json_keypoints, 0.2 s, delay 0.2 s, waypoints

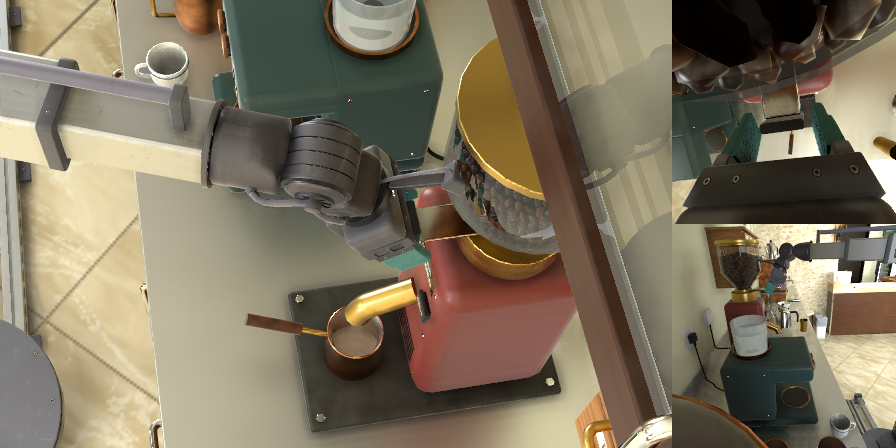R 738 -225 375, 51 0 -86, 0 -100 0, 64. Camera 528 -727 1430, 12 44 -89, 98 -17 4
{"arm": {"points": [676.3, -225.0, 478.4, 737.7, -183.3, 375.1, 737.4, -267.3, 375.2]}}

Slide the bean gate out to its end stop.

{"arm": {"points": [683.1, -225.0, 478.1, 744.4, -183.5, 374.7, 743.4, -267.4, 374.5]}}
